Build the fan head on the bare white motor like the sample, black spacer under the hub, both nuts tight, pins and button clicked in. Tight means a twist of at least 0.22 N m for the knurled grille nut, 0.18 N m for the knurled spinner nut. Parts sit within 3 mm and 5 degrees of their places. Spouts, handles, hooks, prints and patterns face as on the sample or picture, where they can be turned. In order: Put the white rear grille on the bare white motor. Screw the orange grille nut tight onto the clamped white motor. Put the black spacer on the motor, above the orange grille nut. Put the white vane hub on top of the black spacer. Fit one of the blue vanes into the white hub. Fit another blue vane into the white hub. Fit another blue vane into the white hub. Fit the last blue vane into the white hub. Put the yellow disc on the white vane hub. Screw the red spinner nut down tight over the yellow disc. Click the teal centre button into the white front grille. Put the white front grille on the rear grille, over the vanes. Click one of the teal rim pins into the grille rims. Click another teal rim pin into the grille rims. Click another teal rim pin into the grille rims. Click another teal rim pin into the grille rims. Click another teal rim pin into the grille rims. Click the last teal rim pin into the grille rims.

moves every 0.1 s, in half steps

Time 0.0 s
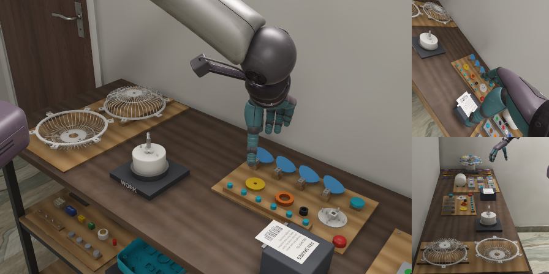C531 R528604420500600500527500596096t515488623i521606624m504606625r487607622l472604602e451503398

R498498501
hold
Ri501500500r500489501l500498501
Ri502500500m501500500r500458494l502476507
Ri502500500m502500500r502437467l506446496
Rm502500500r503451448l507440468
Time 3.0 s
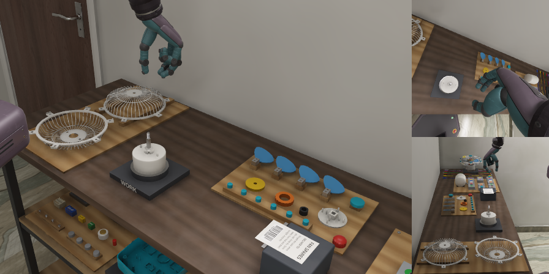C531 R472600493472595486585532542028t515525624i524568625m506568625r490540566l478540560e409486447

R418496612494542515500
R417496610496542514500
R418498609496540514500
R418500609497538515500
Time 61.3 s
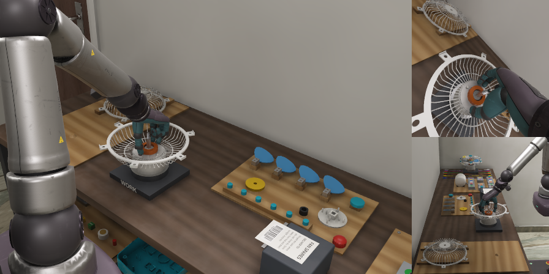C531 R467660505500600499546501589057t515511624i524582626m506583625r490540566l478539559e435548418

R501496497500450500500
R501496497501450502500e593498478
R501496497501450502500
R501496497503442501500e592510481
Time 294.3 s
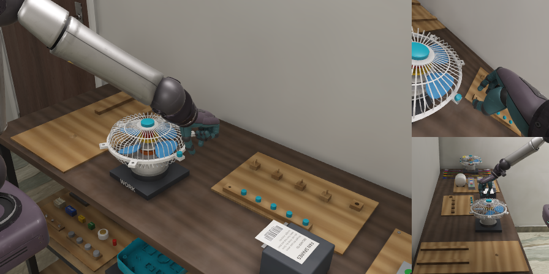C531 R501648484506599509553490584012t515528624i516566625m506544574r490541566l478539560e418547436

R580528488495458503500
R577532490495456503500
R577534490495458503500
R573538492494458501500
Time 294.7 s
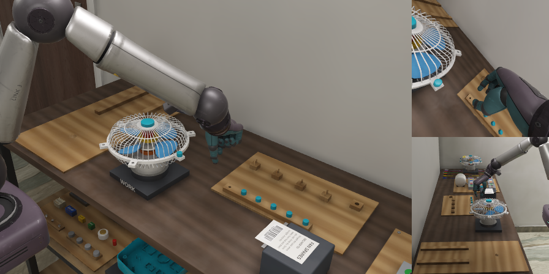C531 R515653482502600506531494595012t515528624i516566625m506544574r490541566l478539560e436556439

R571542493494458501500
R567548493494458501500
R561552491496460500500
R549554494496466500500
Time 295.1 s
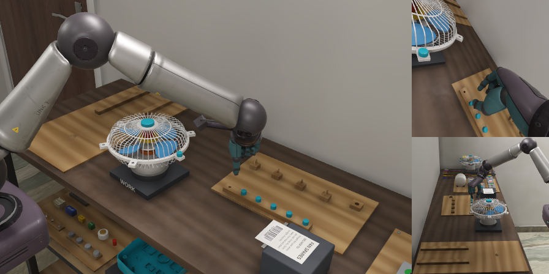C531 R526661481500600503507497600012t515528624i516566625m506544574r490541566l478539560e452568440

R537554496495470498500
R523548496497478499500
R512540498497484499500
R504524498499490498500
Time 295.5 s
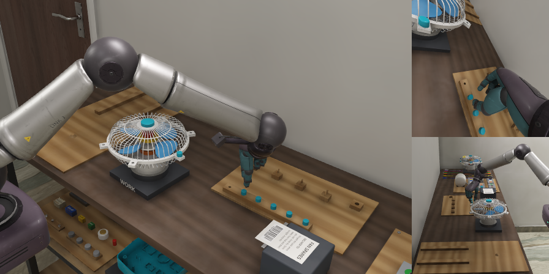C531 R532669481500600501493499600012t515528624i516566625m506544574r490541566l478539560e460578441

R500512500
hold
R497500499500500500500
hold
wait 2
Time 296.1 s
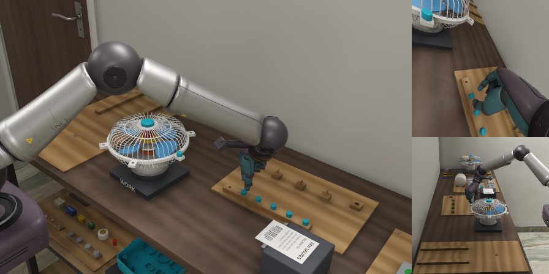C531 R532671481500600500490500599012t515528624i516566625m506544574r490541566l478539560e461579441

R498498501
R496496502
hold
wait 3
R496512500
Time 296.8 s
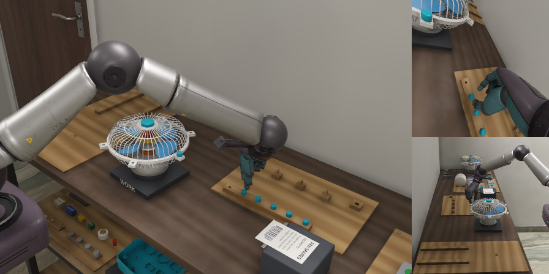C531 R532671481500600500490500599012t515528624i516566625m506544574r490541566l478539560e461579441

R496524500
R496534500
R497532499
R497526499
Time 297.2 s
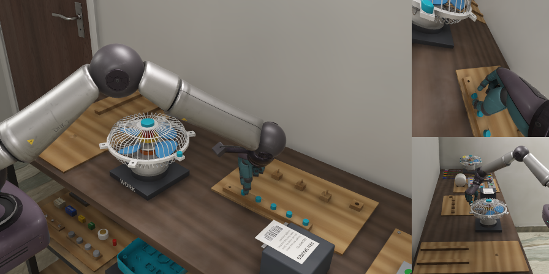C531 R531676481500600500490500599012t515528624i516566625m506544574r490541566l478539560e462581441

R497518499
R497510499
hold
hold
